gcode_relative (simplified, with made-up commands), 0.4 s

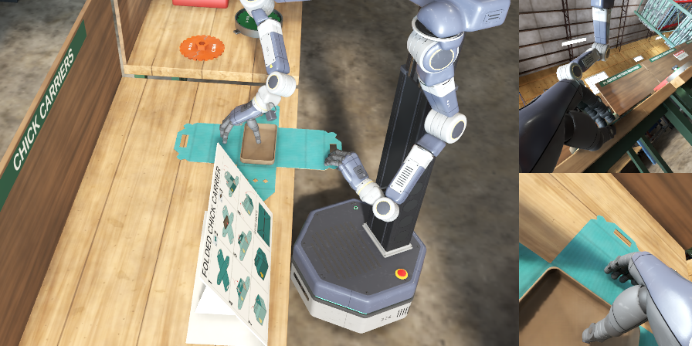R 478 -92 883, 0 0 -100, 92 -39 0, 89, tips 15 -6 125, 21 99 125, 4 98 126, -13 99 122, -28 97 106. L 237 80 864, 29 -85 -43, -4 44 -90, 1, tips 15 -38 124, 21 -54 126, 4 -53 125, -13 -50 122, -28 -52 109. Base. Camera 1032 1292 2199, -29 -65 -70, -92 38 3

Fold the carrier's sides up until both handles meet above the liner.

T1 G91 G1 X0.7 Y-0.3 Z4.7 A0.0 B0.0 C0.0 S90.4
T1 M100 (little) 0.4 1.8 -1.3
T2 G91 G1 X0.0 Y0.0 Z0.0 A0.0 B0.0 C0.0 S0.0
T2 M100 (thumb) 1.2 -11.7 -6.9
T2 M100 (index) -0.1 8.2 -4.6
T2 M100 (middle) 0.9 3.3 -1.7
T2 M100 (ring) 0.9 4.2 -1.7
